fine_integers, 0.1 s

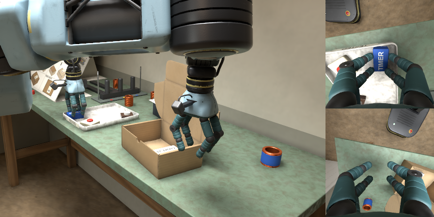R 436 -213 146, 0 0 -100, -34 94 0, 32, tips 19 -24 131, 19 24 131, -19 24 131, -19 -24 131. L 363 452 35, 3 2 -100, 1 100 2, 30, tips 19 26 131, 19 -21 132, -19 -20 131, -19 19 127. Base. Camera 12 -720 454, 52 79 -32, 84 -53 4
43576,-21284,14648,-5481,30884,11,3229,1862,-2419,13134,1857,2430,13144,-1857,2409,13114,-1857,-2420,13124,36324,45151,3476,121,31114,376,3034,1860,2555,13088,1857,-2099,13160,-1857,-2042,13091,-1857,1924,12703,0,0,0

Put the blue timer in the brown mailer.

43712,-21159,14641,-5484,30904,-25,3206,1862,-2413,13138,1857,2419,13150,-1857,2406,13121,-1857,-2429,13131,36244,44951,2375,190,31361,-6,1211,1860,889,12566,1857,552,12045,-1857,417,12074,-1857,132,12290,-4,-3,0
